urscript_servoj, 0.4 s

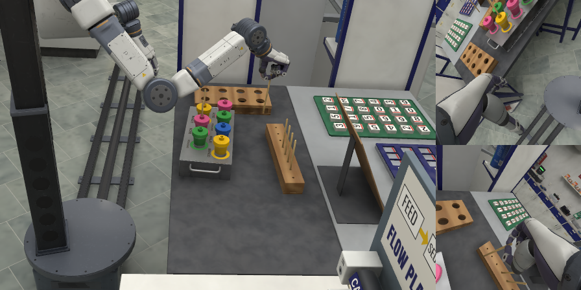R joints 32 24 -10 93 32 -79 -2, 645 -262 238, 8 2 -100, 96 26 8, 0, tips 17 37 106, 19 52 108, 7 44 63, -10 41 57, -21 41 51. L joints 14 36 -61 139 18 -94 37, 267 83 130, -23 18 -96, -78 55 29, 96, tips 15 12 123, 21 -106 124, 4 -106 125, -13 -107 122, -28 -104 102. Torso joints 849. Base. Camera 1 -1544 953, 29 77 -57, 95 -30 7
servoj([0.5662, 0.4160, -0.1813, 1.6275, 0.5552, -1.3817, -0.0421]) # right
rq_move(255) # right
set_thumb([0.017, 0.037, 0.106]) # right
set_index([0.019, 0.052, 0.108]) # right
set_middle([0.007, 0.044, 0.063]) # right
set_ring([-0.010, 0.041, 0.057]) # right
set_little([-0.021, 0.041, 0.051]) # right
servoj([0.2453, 0.6297, -1.0641, 2.4208, 0.3177, -1.6473, 0.6436]) # left
rq_move(0) # left
set_thumb([0.015, 0.012, 0.123]) # left
set_index([0.021, -0.106, 0.124]) # left
set_middle([0.004, -0.106, 0.125]) # left
set_ring([-0.013, -0.107, 0.122]) # left
set_little([-0.028, -0.104, 0.102]) # left
set_torso([0.849])
set_base([0.000, 0.000, 0.0000])

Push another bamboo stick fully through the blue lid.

servoj([0.3804, 0.4965, -0.0904, 2.0343, 0.6047, -1.5766, 0.0903]) # right
rq_move(254) # right
set_thumb([0.022, 0.065, 0.084]) # right
set_index([0.026, 0.026, 0.084]) # right
set_middle([0.007, 0.046, 0.062]) # right
set_ring([-0.010, 0.043, 0.056]) # right
set_little([-0.021, 0.042, 0.050]) # right
servoj([0.2453, 0.6294, -1.0645, 2.4214, 0.3168, -1.6482, 0.6438]) # left
set_base([0.000, 0.000, -0.0002])
